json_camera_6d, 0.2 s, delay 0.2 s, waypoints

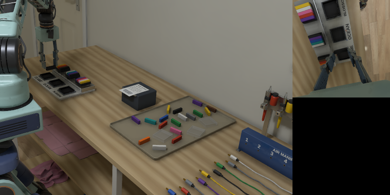R -478 -172 1772, -5 89 45, -76 26 -60, 49. Base. Camera 1533, 6 -89 -45
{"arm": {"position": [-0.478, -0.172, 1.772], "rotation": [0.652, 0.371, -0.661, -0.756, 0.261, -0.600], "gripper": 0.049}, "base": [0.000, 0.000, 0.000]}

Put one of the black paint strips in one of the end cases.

{"arm": {"position": [-0.496, -0.155, 1.798], "rotation": [0.656, 0.382, -0.651, -0.752, 0.263, -0.604], "gripper": 0.044}, "base": [0.000, 0.000, 0.000]}
